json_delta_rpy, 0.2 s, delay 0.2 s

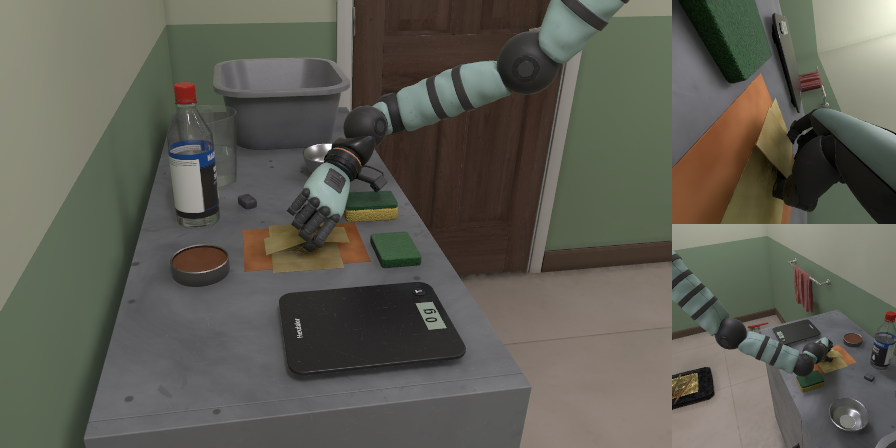R 509 -238 9, 62 -19 -76, 43 90 12, 2, tips 15 33 108, 22 57 109, 5 44 72, -11 40 65, -27 38 58. Base. Camera 880 544 480, -44 -78 -45, -87 49 1

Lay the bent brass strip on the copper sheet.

{"arm": {"position": {"x": -1.8, "y": 0.6, "z": 1.7}, "grip": 0.14, "thumb": {"thumb_x": 0.0, "thumb_y": -7.1, "thumb_z": 0.0}, "index": {"index_x": 1.1, "index_y": 8.5, "index_z": 0.1}}}
